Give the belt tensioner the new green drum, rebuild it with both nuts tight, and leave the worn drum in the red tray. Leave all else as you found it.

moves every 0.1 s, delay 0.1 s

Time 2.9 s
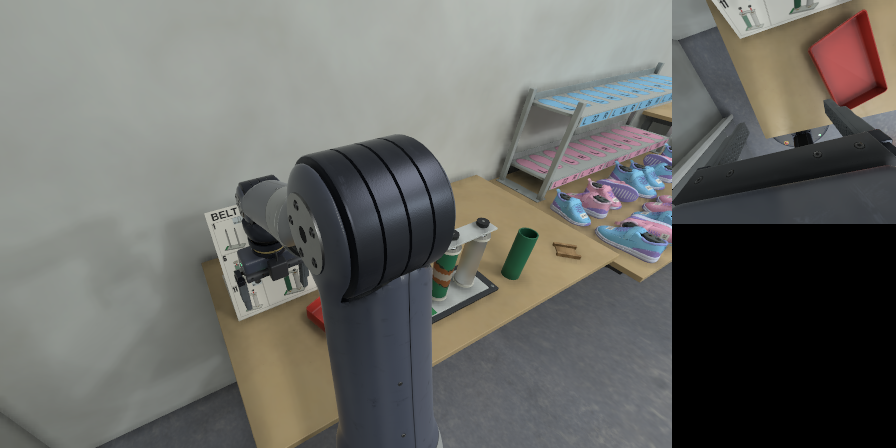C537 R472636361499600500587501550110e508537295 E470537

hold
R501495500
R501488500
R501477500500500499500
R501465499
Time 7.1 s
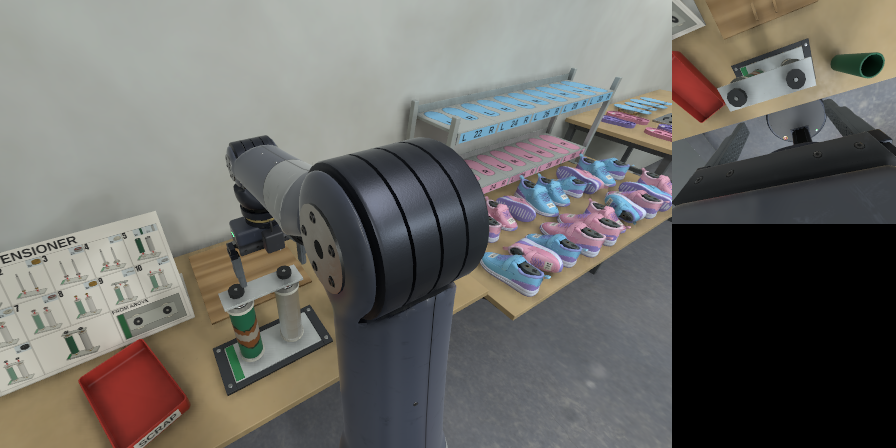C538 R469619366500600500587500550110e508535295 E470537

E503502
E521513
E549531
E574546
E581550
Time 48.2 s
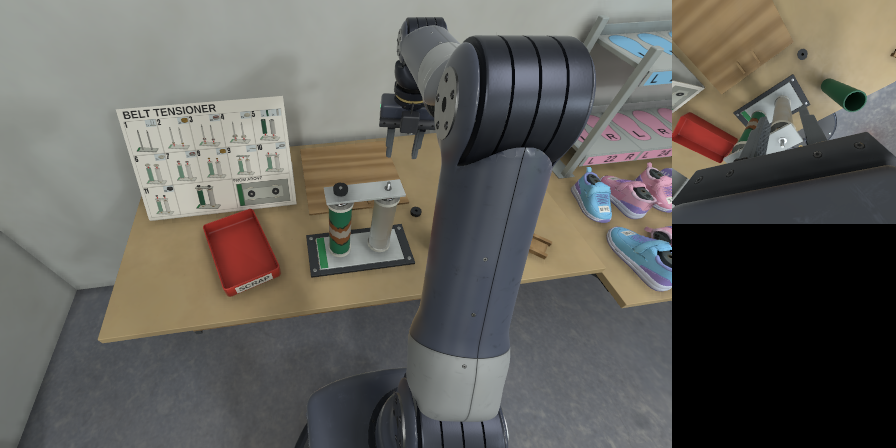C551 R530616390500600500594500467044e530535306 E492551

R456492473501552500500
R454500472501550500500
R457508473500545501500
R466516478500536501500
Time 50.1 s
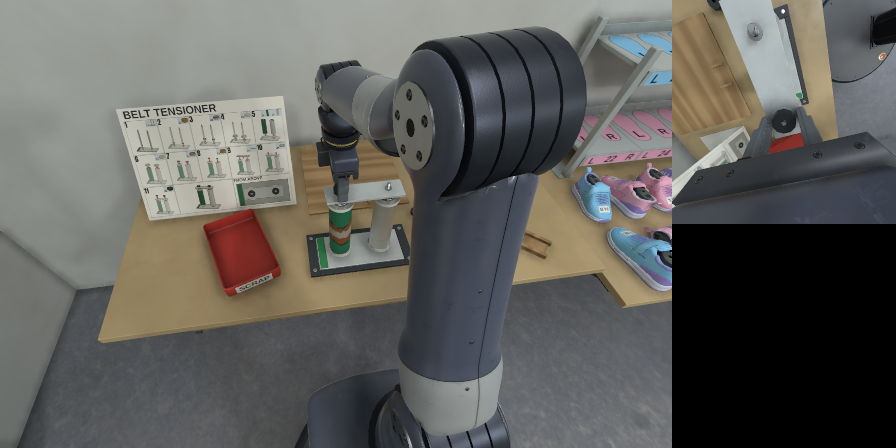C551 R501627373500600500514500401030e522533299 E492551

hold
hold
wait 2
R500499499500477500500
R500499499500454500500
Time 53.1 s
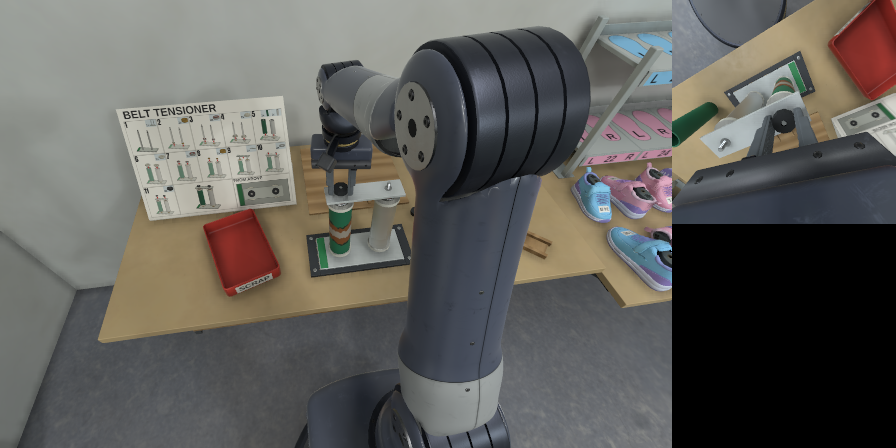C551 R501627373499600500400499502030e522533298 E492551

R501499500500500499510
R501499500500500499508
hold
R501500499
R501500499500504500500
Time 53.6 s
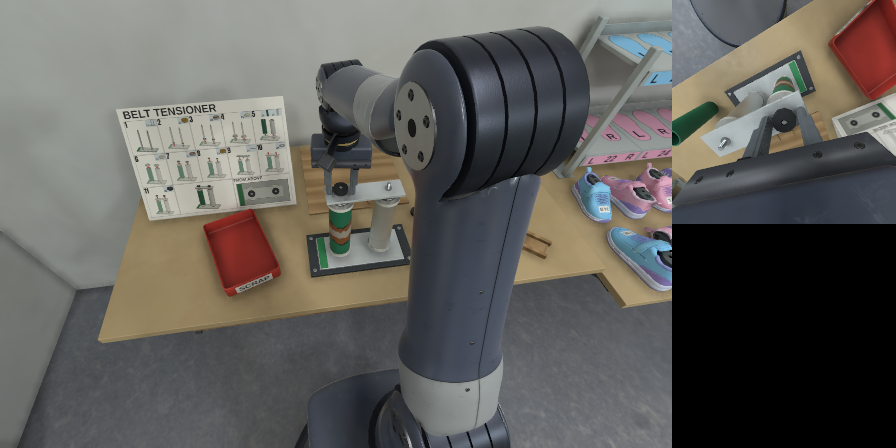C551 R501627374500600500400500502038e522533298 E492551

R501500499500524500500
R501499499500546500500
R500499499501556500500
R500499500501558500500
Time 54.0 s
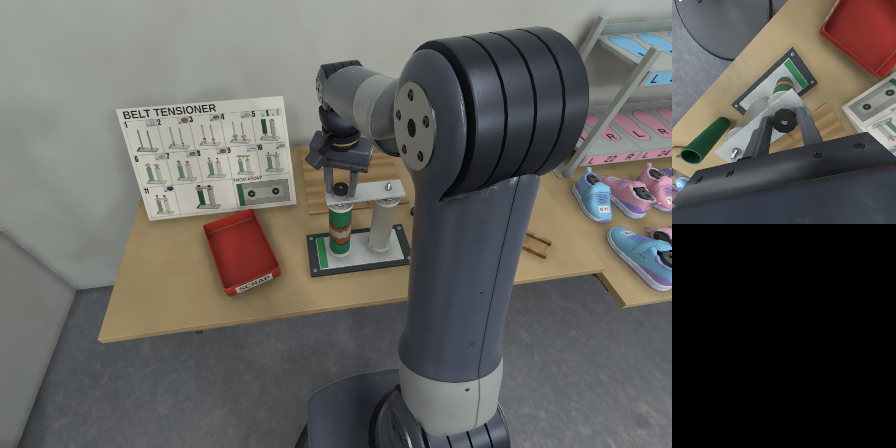C551 R501627373500600500411500546038e522532298 E492551

R501500500500559500500
R501500499500559500500
R501500499500557500500
R500499499501559500500
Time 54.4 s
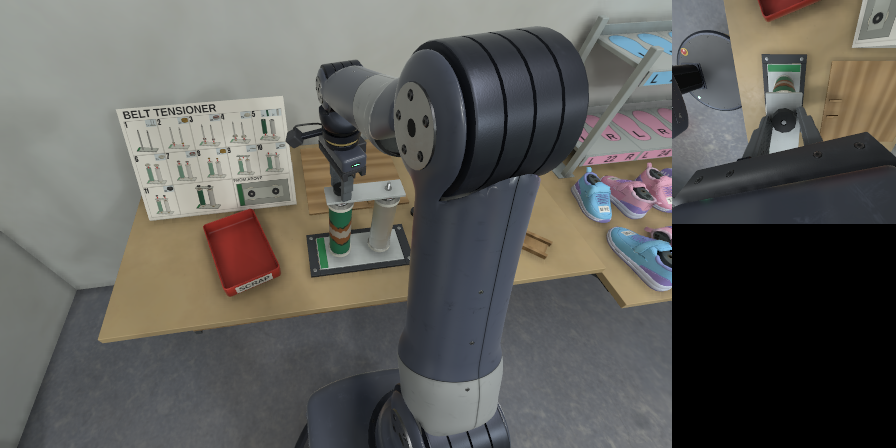C551 R501627373500600500477500597038e522533298 E492551

R501499500501559500500
R501499499500557500500
R501500500500558500500
R500500500500559500500
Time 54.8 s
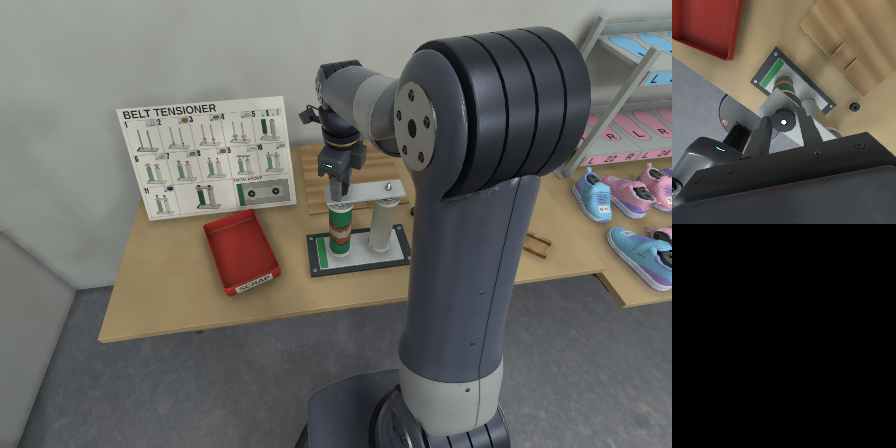C551 R501627373500600500560500580038e522533299 E492551

R500499499501558500500
R501499499501559500500
R501499499501558500500
R501500500500558500500
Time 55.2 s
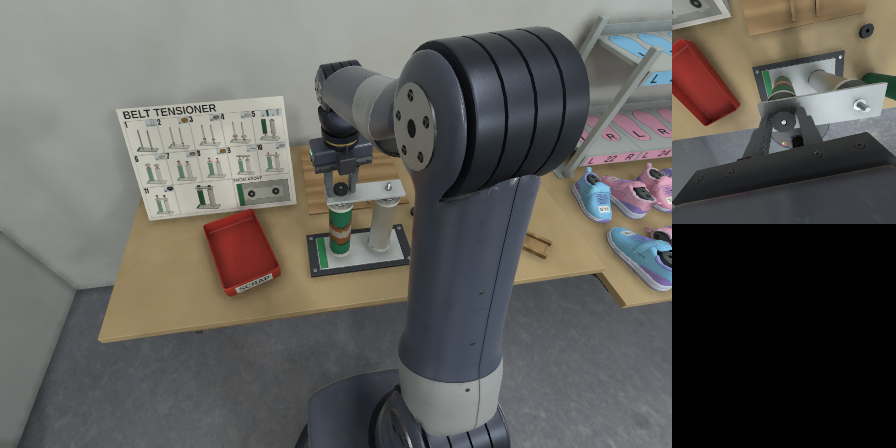C551 R501627373500600500600500505038e522533298 E492551

R500500500500559500500
R500500499501557500500
R501499499501557500500
R501499499501558500500
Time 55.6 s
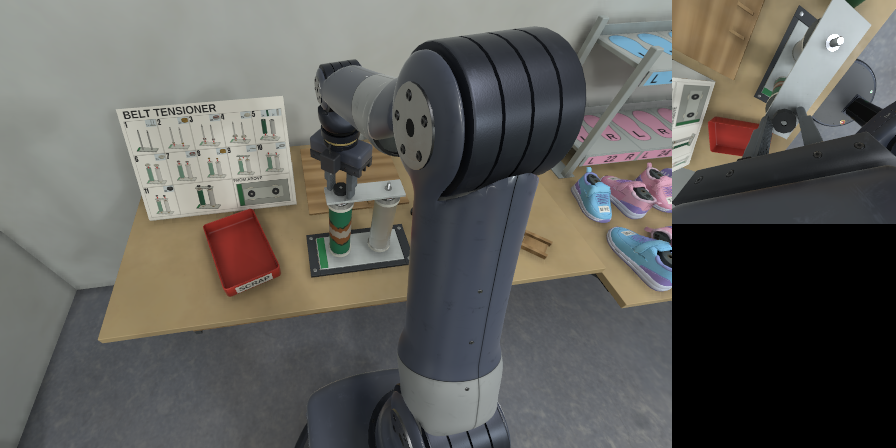C551 R501627373500600500568500427038e522533298 E492551

R501499500501557500500
R500500499501559500500
R501500499501559500500
R501499499501559501500
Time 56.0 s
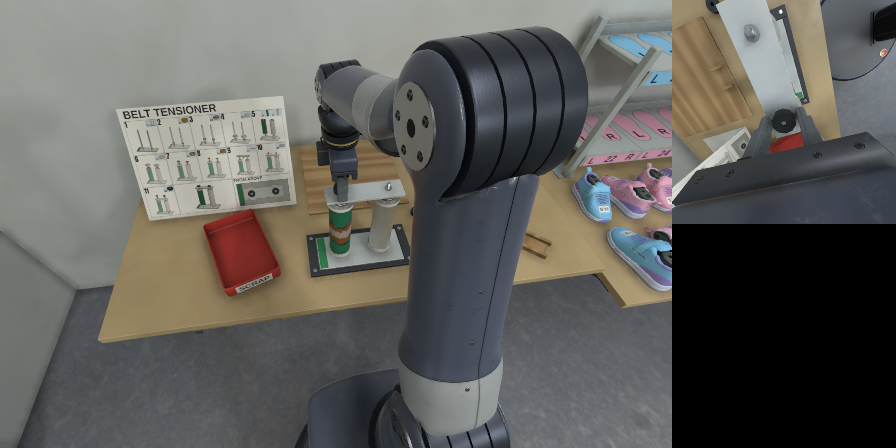C551 R501627373500600500488500401038e522533298 E492551

R501499500501558501500
R500499500500555500500
R500500500500535500500
hold
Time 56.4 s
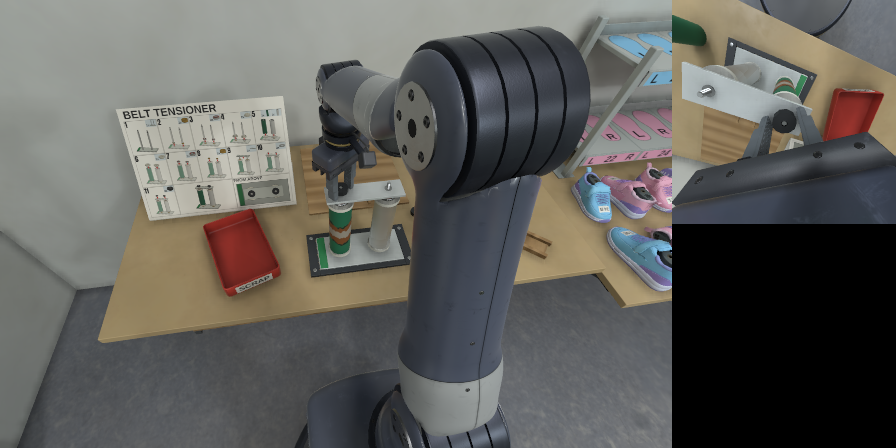C551 R501627373500600500420500440038e522533299 E492551

R501499499500502500500
hold
hold
R501500499500500500482
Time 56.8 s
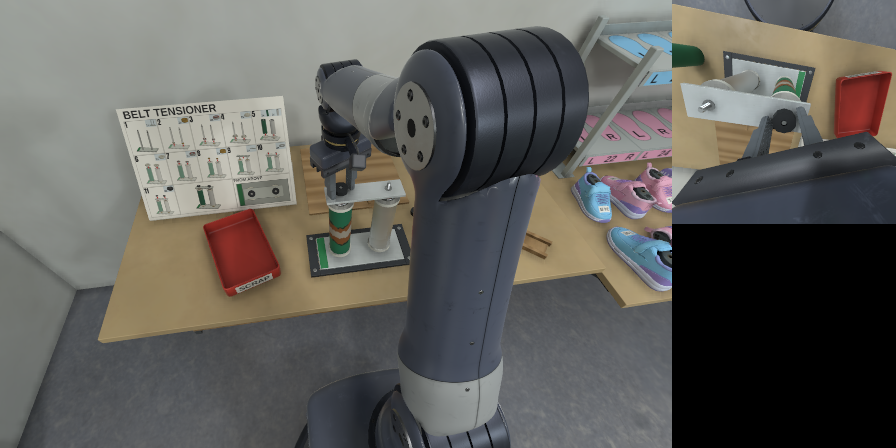C551 R501627373500600500418500443038e522533298 E492551

hold
hold
hold
R500499500500495500500
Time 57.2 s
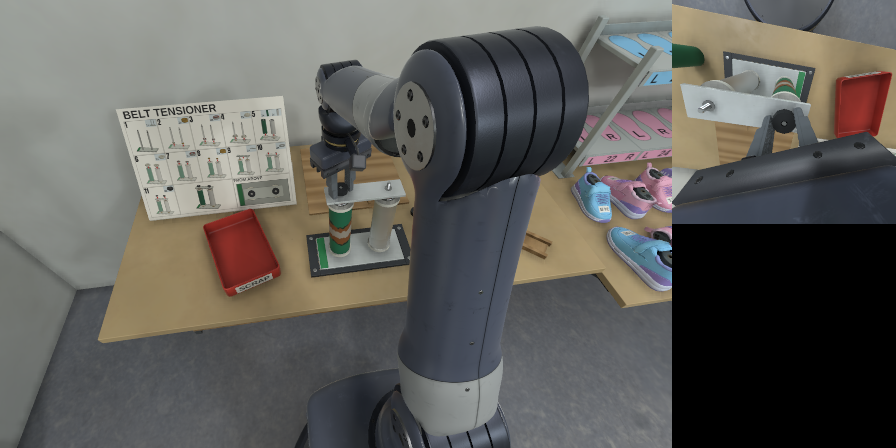C551 R501627373500600500418500443030e522533298 E492551

R500499500500475500500
R500499500500454500500
R500499500500444500500
R500499500500443500500
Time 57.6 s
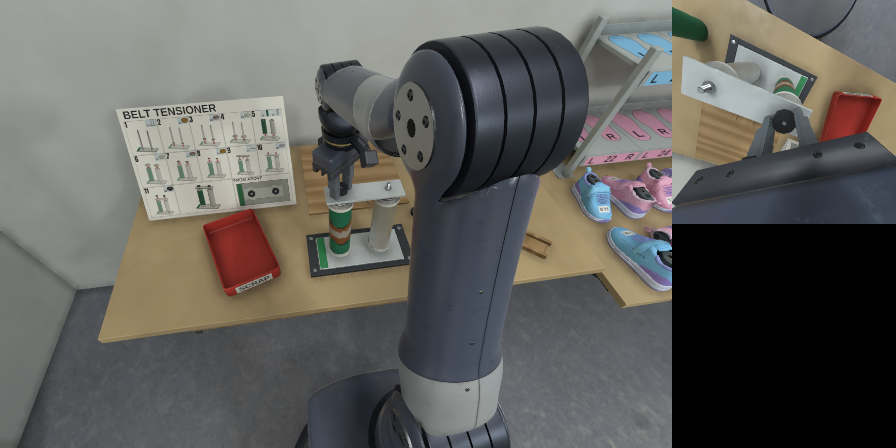C551 R501627373500600500451500413030e522533298 E492551

R500499499499441500500
R500499499499441500500
R500499499499442500500
R500499499499441500500
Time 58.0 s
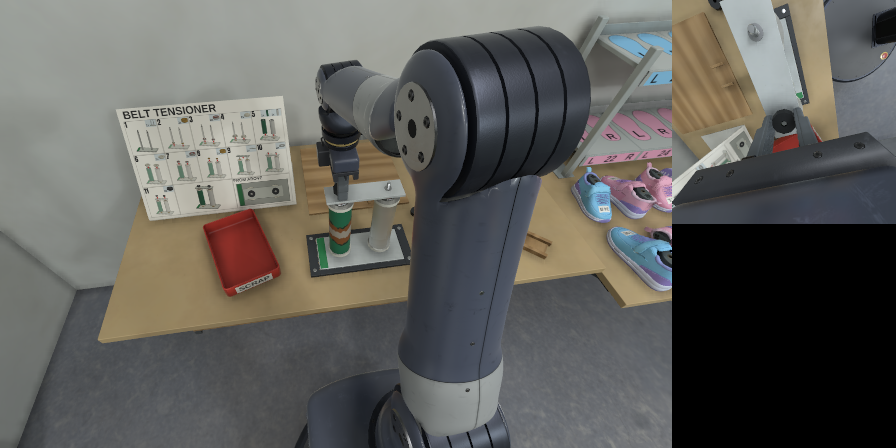C551 R501627373500600501535501406030e522532298 E492551

R500499499499441500500
R500499498499442499500
R501499498499441499500
R501499498499442499500
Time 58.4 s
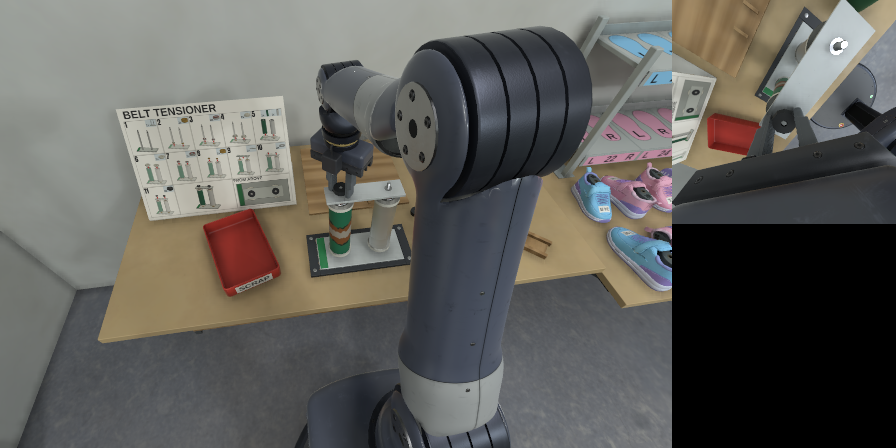C551 R501627374499600501595501468030e522532298 E492551

R501499498499443499500
R501499498499442498500
R501499498499442498500
R501499498499442498500
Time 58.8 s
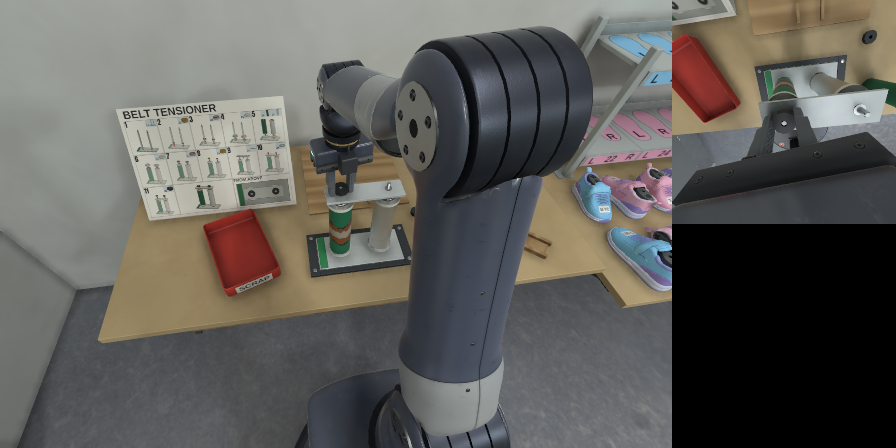C551 R501627374499600501586501551030e522532298 E492551

R502499498499442499500
R502499499500441499500
R502499499500443499500
R502499499500442499500
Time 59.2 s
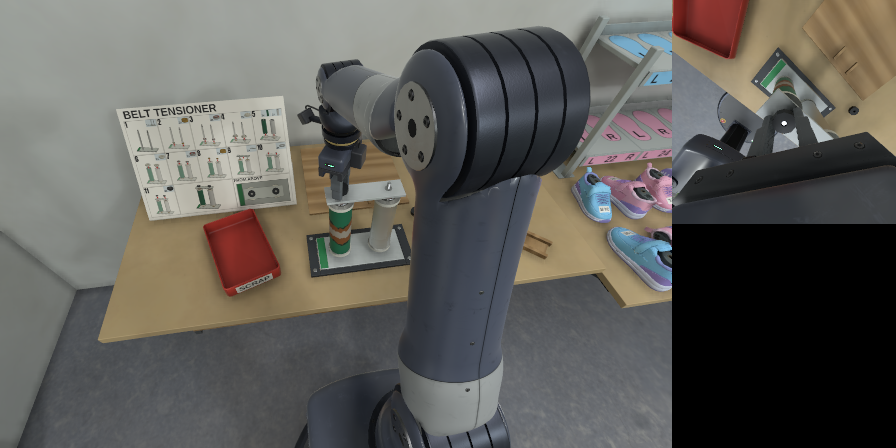C551 R501627373499600500517500599030e522533298 E492551

R502499499500441499500
R502499499500442499500
R502499499500442499500
R502499500500441499500
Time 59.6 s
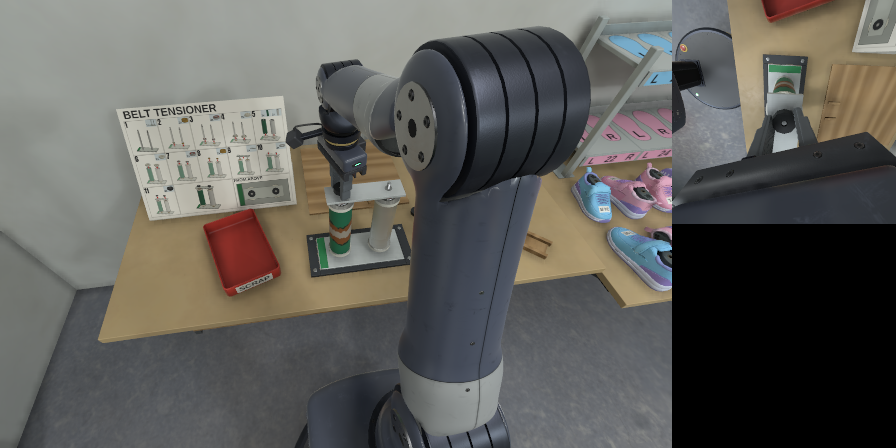C551 R501627373499600500436499577030e522532298 E492551

R502499500500441499500
R501499500500446499500
R501499500500465499500
R501499500500487499500
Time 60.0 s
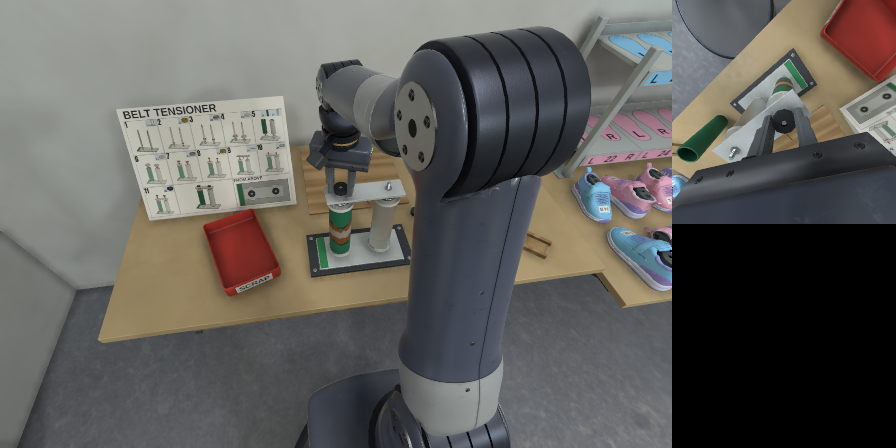C551 R501627373499600500400499507030e522532298 E492551

hold
hold
R501499500500500499510
R501499500500500499508
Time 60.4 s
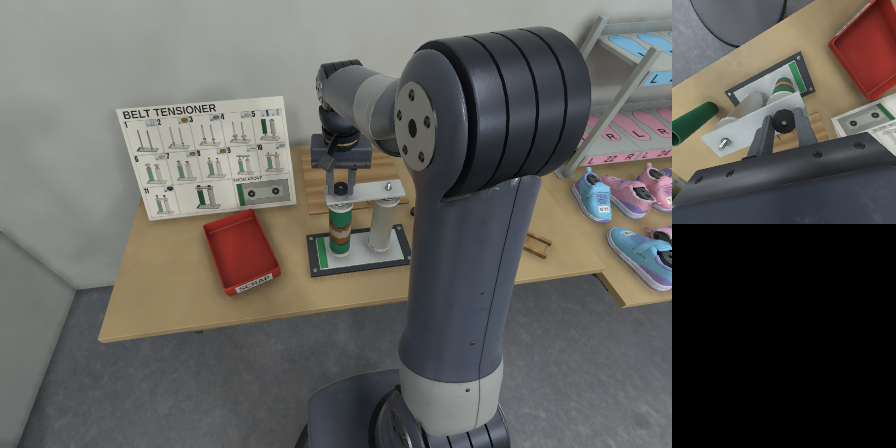C551 R501627373499600500400499502030e522532298 E492551

hold
hold
R501500499500504500500
R501500499500524500500
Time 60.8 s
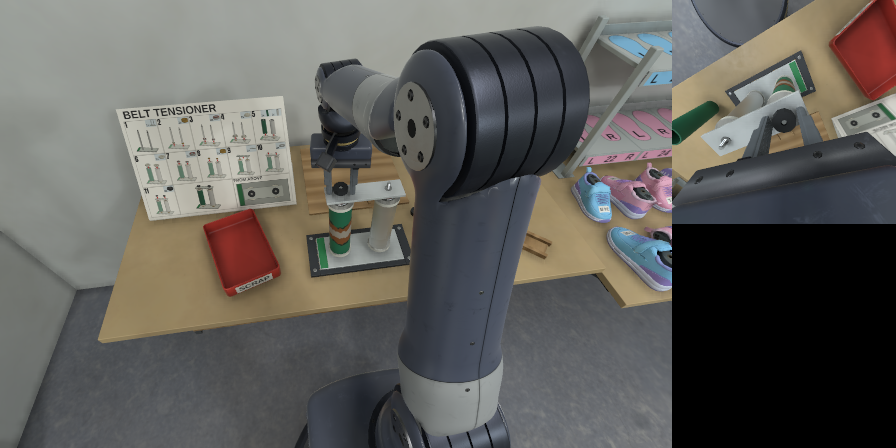C551 R501627373500600500400500502038e522533298 E492551

R501499499500546500500
R501499499501556500500
R501500500501557500500
R500500500500558500500
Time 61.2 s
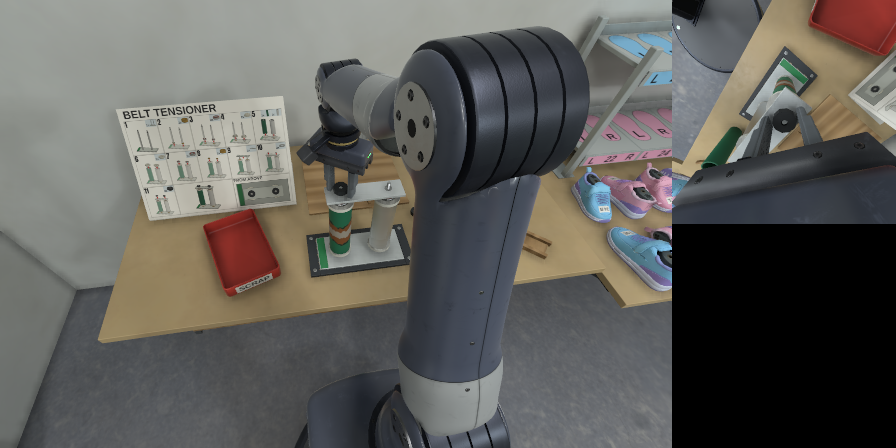C551 R501627373500600500423500563038e522532298 E492551

R500499500500559500500
R501499499501559500500
R501499499501558500500
R501500499500559500500
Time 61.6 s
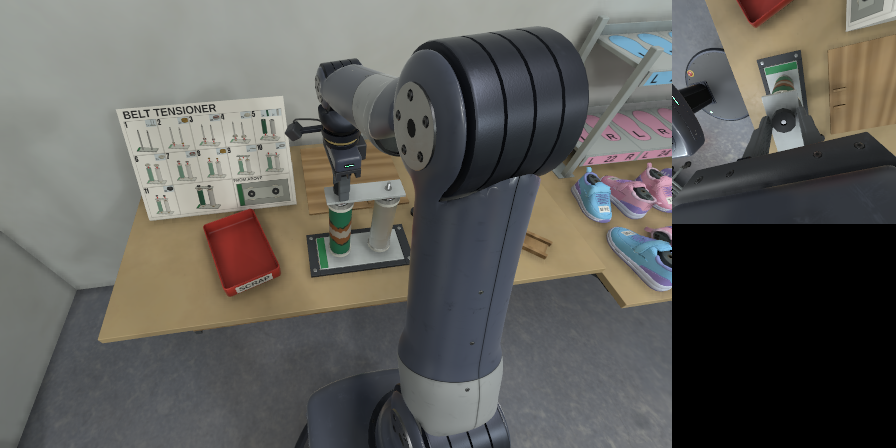C551 R501627373500600500499500600038e522532298 E492551

R500500500500558500500
R500500500501558500500
R501499499501558500500
R501499499500558500500
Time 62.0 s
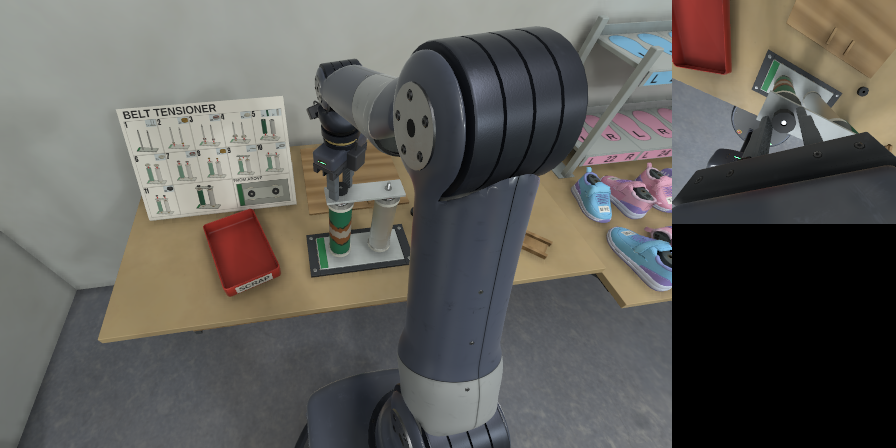C551 R501627373500600500576500565038e522533298 E492551

R501499499500558500500
R501500499501558500500
R501500499501558500500
R500499500501558500500
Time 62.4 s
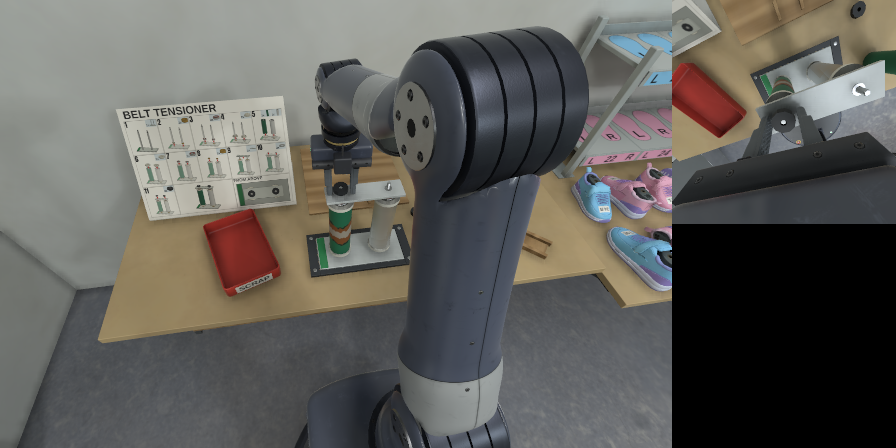C551 R501627373500600500599500484038e522533298 E492551

R500499500501558500500
R501499499501558500500
R501500499500558501500
R501500500500558501500
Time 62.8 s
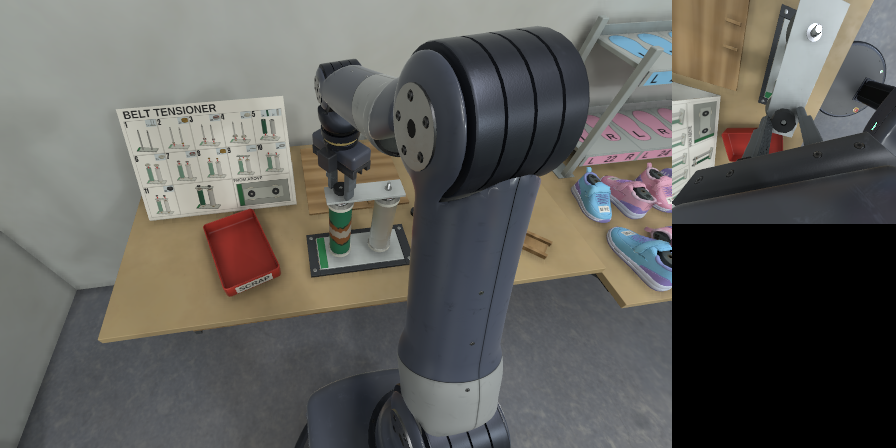C551 R501627373500600500552500415038e522533298 E492551

R501500500501559500500
R500499499501558500500
R500499499501558500500
R501499500500558500500
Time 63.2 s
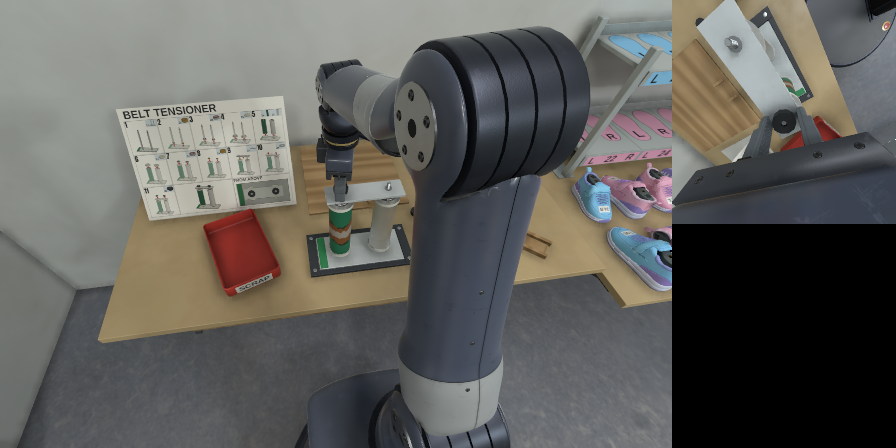C551 R501627373500600500467500405038e522532298 E492551

R501499500500554500500
R501500499500535500500
hold
hold
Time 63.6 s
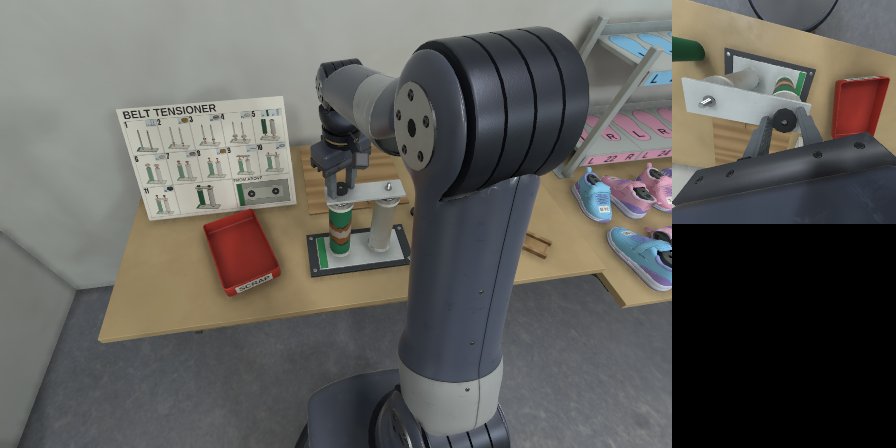C551 R501627373500600500418500443038e522533298 E492551

R500499500
R500499500500500500482
hold
hold
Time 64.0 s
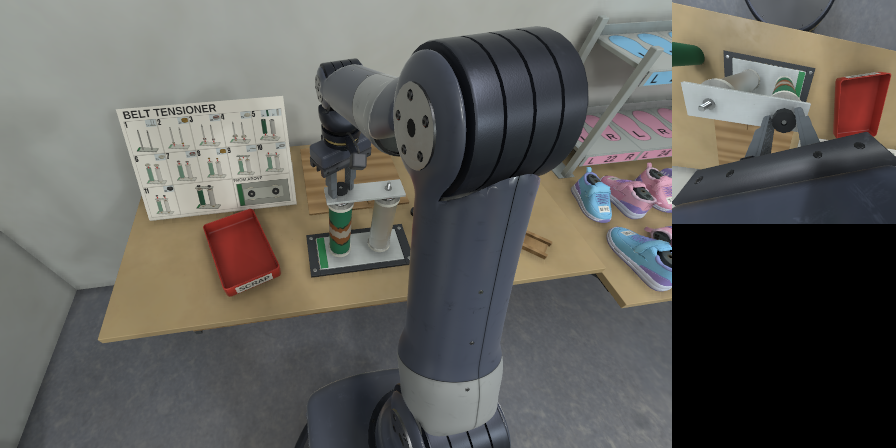C551 R501627373500600500418500443030e522533299 E492551

hold
R501500499500496500500
R501499499500476500500
R501499499500454500500
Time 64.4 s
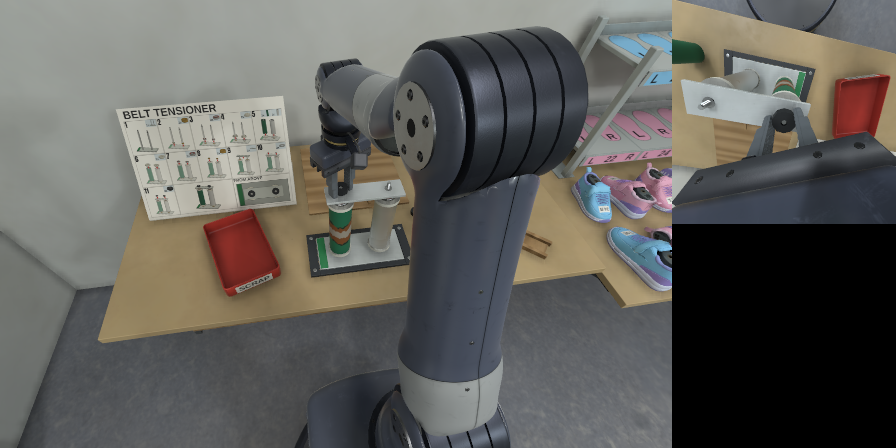C551 R501627373500600500428500431030e522533298 E492551

R501499499500444500500
R501499499500442500500
R501499499499442500500
R501499499499441500500
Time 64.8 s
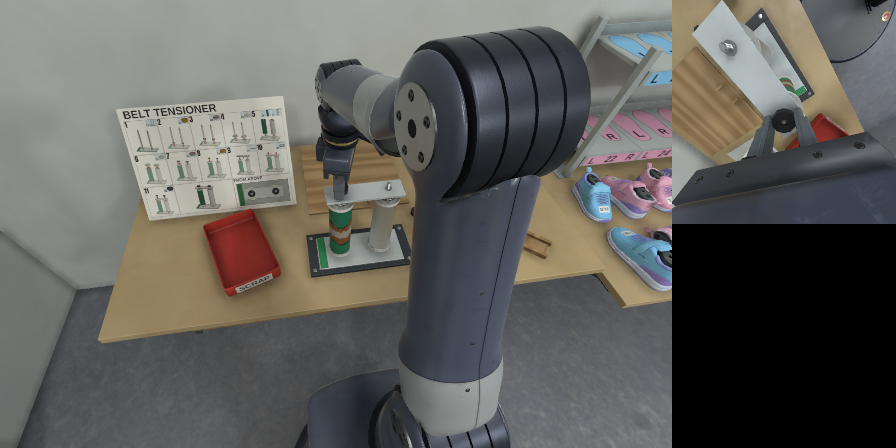C551 R501627373500600500504500400030e522532298 E492551

R501499499499442500500
R501499499499442500500
R501499499499442500500
R501499499499441499500
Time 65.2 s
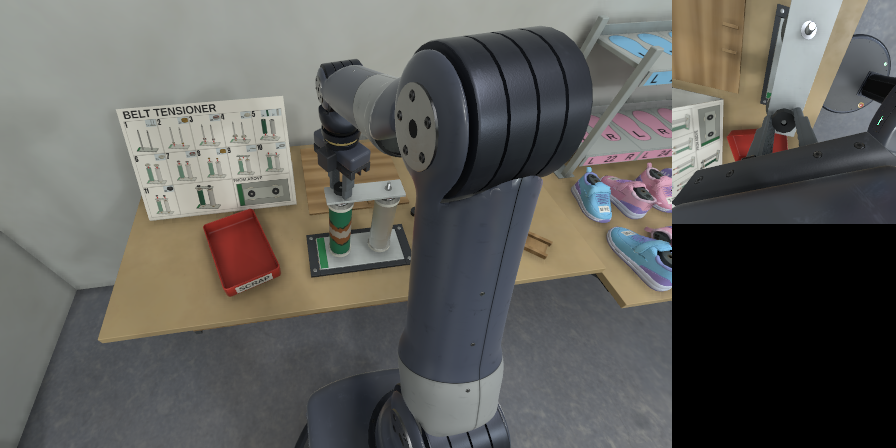C551 R501627373499600501579501438030e523532298 E492551

R501499499499441499500
R501499499499442499500
R501499499499443499500
R501499499499441499500
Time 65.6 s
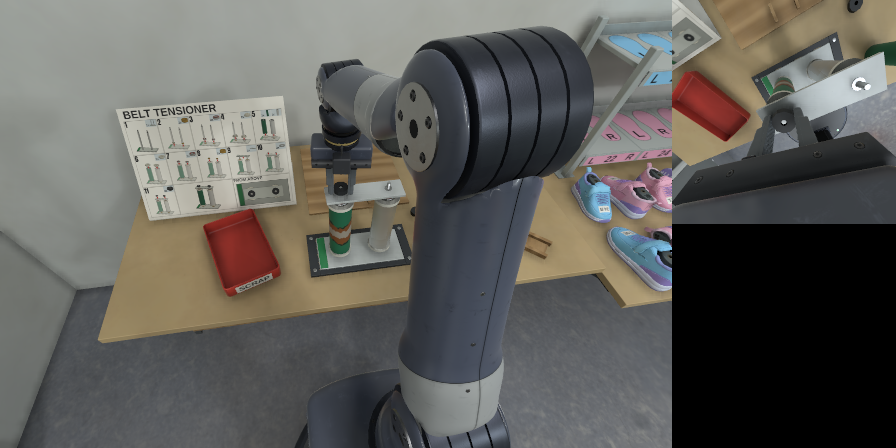C551 R501627373499600501598501520030e523532298 E492551

R501499499499441499500
R501499499499441499500
R501499499499442499500
R501499499500442499500
